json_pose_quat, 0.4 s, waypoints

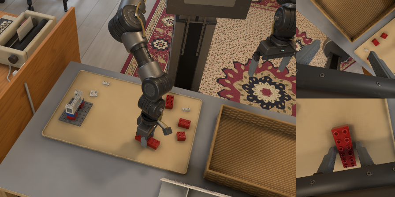R 631 -226 25, 0 0 -100, 88 -47 0, 45. L 528 161 333, 0 0 -100, 31 -95 0, 110. Camera 1373 -275 1087, -67 3 -74, -3 100 7
{"right": {"position": [0.631, -0.226, 0.025], "rotation": [0.000, 0.858, 0.513, 0.001], "gripper": 0.045}, "left": {"position": [0.528, 0.161, 0.333], "rotation": [0.001, 0.988, 0.155, 0.000], "gripper": 0.110}}

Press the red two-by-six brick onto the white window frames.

{"right": {"position": [0.631, -0.226, 0.023], "rotation": [0.000, 0.858, 0.513, 0.000], "gripper": 0.018}, "left": {"position": [0.527, 0.161, 0.333]}}
